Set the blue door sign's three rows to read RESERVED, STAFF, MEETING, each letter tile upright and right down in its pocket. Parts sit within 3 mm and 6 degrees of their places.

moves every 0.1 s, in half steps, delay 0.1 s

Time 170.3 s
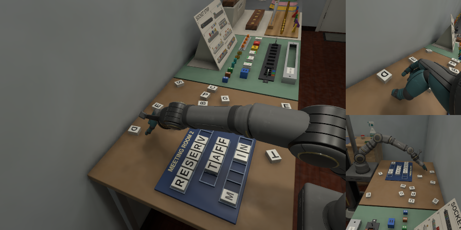C541 R466628384441580508514501599027t513512604i513567605m505537562e554571310

R464510514504522514500
hold
hold
R500500502
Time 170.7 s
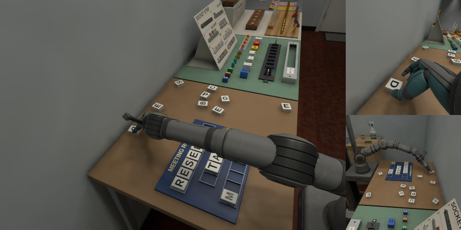C541 R457630388436574522532500595027t513512604i513567605m505537562e547585311

hold
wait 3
R502498502
hold
R502498502
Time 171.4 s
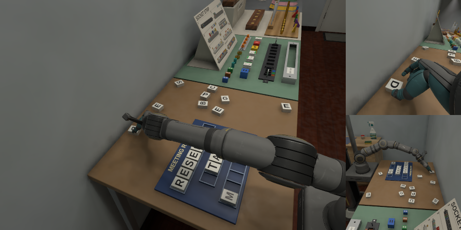C541 R458630388436573522532500595027t513512604i513567605m505537562e546585311

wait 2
R491512506
R479524509
R477534510
R483530505t500503500i500498500
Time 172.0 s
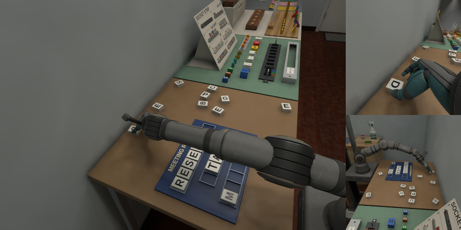C541 R456632389436573522532500595027t513512604i513567605m505537562e546587312

R492520503t500509500i500492500
R496510503t500502500i500496500
Rt501510499i501491499m500500499
Rt500501500i500499500m500499500
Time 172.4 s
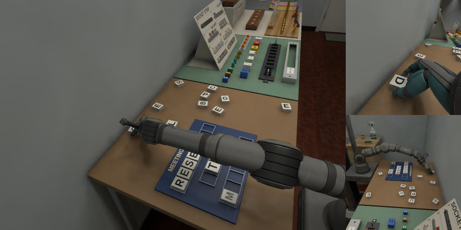C541 R454636390436573522532500595020t513517604i513562605m505537562e545592315

Rt500503500i500497500m500500501
Rt501510498i501490498m500500499
Rt502523493i503477493m500500497
Rt503533486i504468486
Ri504469486m500500497
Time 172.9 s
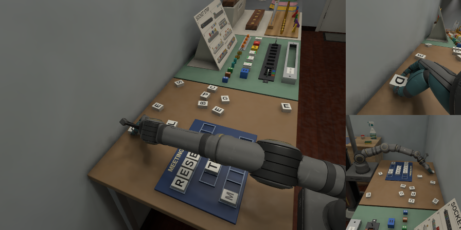C541 R454636390436573522532500595015t513520604i514559605m505536560e545592315

R502496500t504533486i504468485m500500497
R502486500i503467485
R502474500i504468486m500500497
R508462501500492500500t504530488i504471488
